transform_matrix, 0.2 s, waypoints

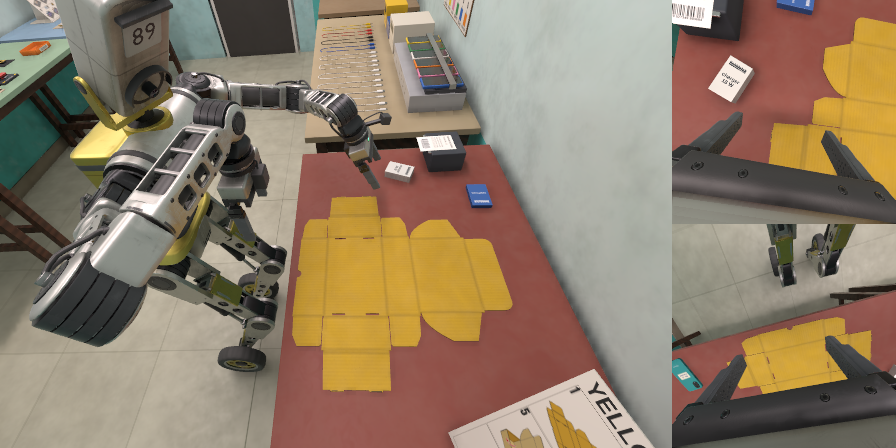R 292 -177 263, 0 0 -100, 0 100 0, 110. L 548 102 125, 42 -1 -91, -6 -100 -2, 110. Base. Camera 504 -599 731, -8 64 -77, 100 4 -7
right matrix: -1.000 0.001 0.000 0.292 0.001 1.000 0.000 -0.177 0.000 0.000 -1.000 0.263; gripper: 0.110
left matrix: 0.906 -0.064 0.419 0.548 -0.065 -0.998 -0.012 0.102 0.419 -0.017 -0.908 0.125; gripper: 0.110
base: 0.000 0.000 0.000

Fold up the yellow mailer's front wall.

right matrix: -1.000 0.000 0.000 0.292 0.000 1.000 0.000 -0.177 0.000 0.000 -1.000 0.263
left matrix: 0.893 -0.012 0.450 0.552 -0.013 -1.000 0.000 0.087 0.450 -0.006 -0.893 0.129
